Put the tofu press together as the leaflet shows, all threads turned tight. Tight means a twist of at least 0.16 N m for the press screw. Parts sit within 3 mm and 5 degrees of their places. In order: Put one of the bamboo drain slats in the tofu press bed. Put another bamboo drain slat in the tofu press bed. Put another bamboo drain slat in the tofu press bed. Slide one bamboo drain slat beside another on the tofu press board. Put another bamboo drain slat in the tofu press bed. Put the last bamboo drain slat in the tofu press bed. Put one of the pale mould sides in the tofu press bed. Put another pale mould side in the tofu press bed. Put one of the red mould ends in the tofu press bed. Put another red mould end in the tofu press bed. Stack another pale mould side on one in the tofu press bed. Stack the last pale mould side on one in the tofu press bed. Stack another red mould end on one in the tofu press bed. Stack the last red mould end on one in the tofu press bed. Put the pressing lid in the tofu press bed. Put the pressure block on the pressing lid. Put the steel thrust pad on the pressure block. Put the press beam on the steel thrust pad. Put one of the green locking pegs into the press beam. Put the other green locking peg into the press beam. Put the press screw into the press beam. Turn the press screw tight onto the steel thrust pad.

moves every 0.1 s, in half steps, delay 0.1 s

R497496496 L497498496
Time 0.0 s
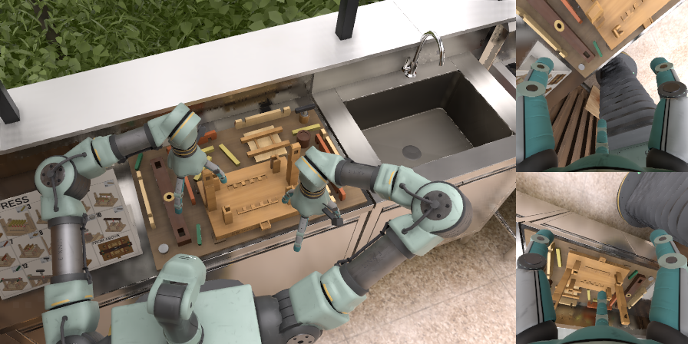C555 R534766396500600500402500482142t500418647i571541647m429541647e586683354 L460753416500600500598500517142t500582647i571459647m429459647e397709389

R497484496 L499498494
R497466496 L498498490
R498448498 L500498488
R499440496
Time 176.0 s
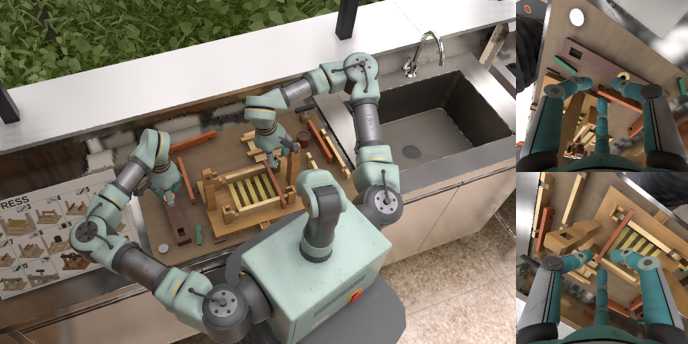C555 R518777461520598508411521461031t500476647i520511647m480511646e574713476 L437800440501600499401501511033t500524647i521487647m479488646e411748376

R570416508493454507500 L533570623502446502500
R576432509493450507500 L531570620502446502500
R576444507491448506500 L530566618502448502500
R576452507491448506500 L525558599502454500500
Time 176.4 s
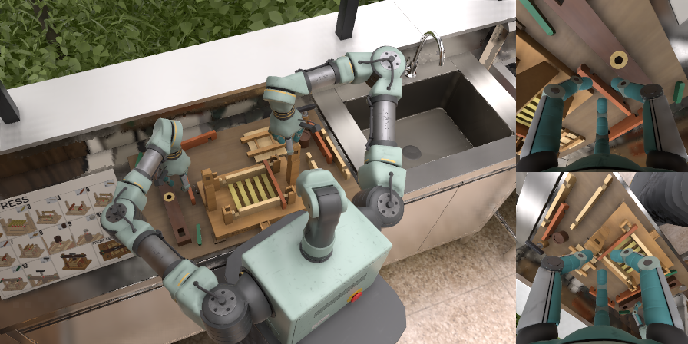C555 R529765462514599509423516439031t500476647i520511647m480511646e589707473 L442811460500600499402500482033t500524647i521487647m479488646e425754391

R576460507491446506500 L519546577502464500500
R576470507490446508500 L511528547502478500500
R574476507490446508500 L506512522502488500500
R574486507491448506500
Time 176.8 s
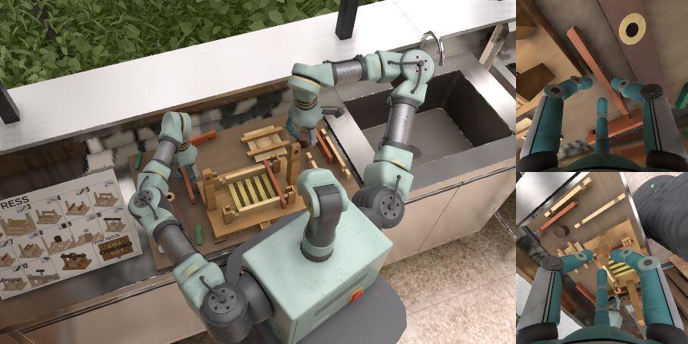C555 R541760464507600506442509419031t500476647i520511647m480511646e606707469 L444817470500600499406500467033t500524647i521487647m479488646e436757400

R574492507491448506500 L500498498
R574496507493448507500
R572500508493448507500
R562500506493456507500
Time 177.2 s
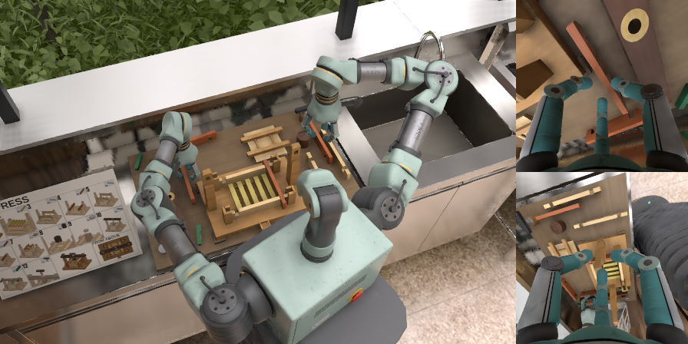C555 R552760465502600503466503406031t500476647i520511647m480511646e620712464 L444818470500600500406500466033t500524647i521487647m479488646e436757400

R550500504493464505500
R530498502
hold
R505498497500496500500
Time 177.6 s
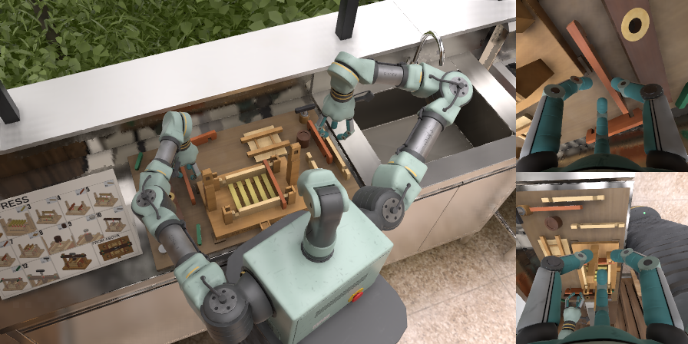C555 R558760466500600500481500402031t500476647i520511647m480511646e626716460 L444817470500600500406500466033t500524647i521487647m479488646e436757400

hold
hold
hold
hold
hold
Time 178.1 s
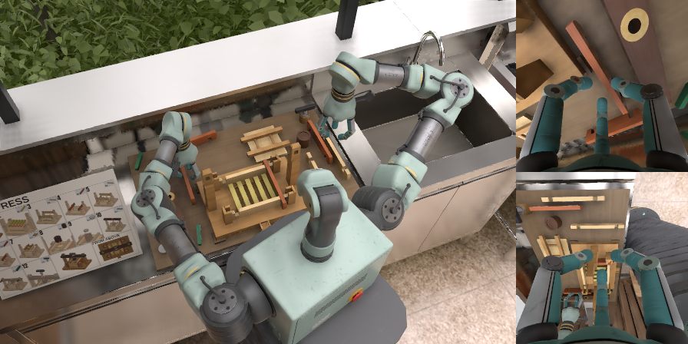C555 R559760466500600500482500402031t500476647i520511647m480511646e627717460 L444817470500600500406500466033t500524647i521487647m479488646e436757400

R497496495
L499496496
hold
R497496495
L501496494
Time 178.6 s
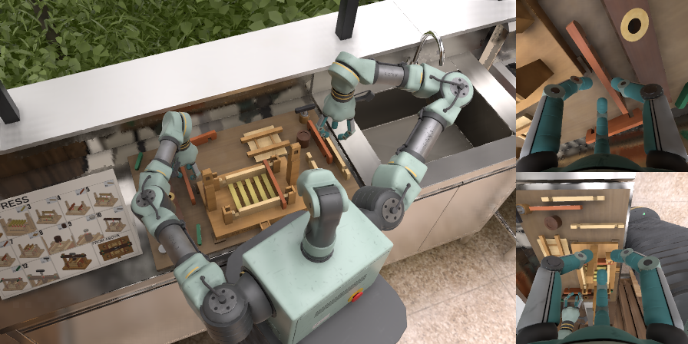C555 R558760466500600500482500402031t500476647i520511647m480511646e627716460 L444817470500600500406500466033t500524647i521487647m479488646e436757400

hold
hold
hold
L497510495
L495522493t500495500i496503500m503501501
